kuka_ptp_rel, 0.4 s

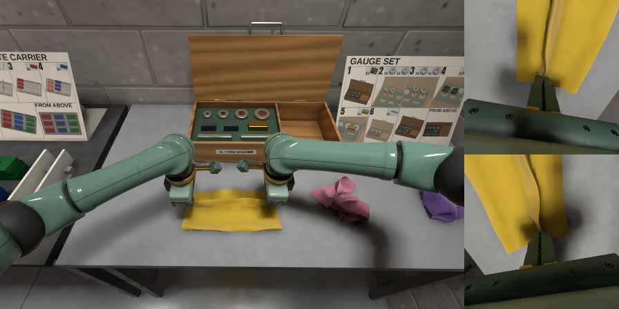R joints 71 28 -96 94 93 -88 8, 433 -107 35, 0 1 -100, 100 -3 0, 2. L joints 49 27 -67 95 88 -112 5, 430 120 33, -1 -1 -100, -100 0 1, 2. Torso joints 389. Base. Head 0 50. Camera 127 0 602, 64 0 -77, 0 -100 0

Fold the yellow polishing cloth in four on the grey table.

R: PTP_REL {A1 0.66, A2 0.77, A3 -0.24, A4 2.41, A5 0.46, A6 -0.84, A7 1.83}
R: GRIP(0.0)
L: PTP_REL {A1 0.18, A2 0.77, A3 -0.33, A4 2.11, A5 1.00, A6 -0.99, A7 1.85}
L: GRIP(0.0)
